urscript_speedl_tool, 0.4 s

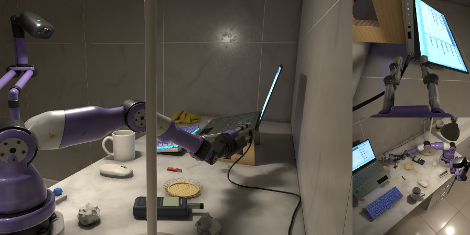R 230 227 855, 69 -11 72, -24 -97 8, 30. Camera 356, 0 21 98, 100 -1 0

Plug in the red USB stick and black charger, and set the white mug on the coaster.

speedl(in_tool([0.000, 0.000, 0.000, 0.00, 0.00, 0.00]), a=5)
rq_move(255)
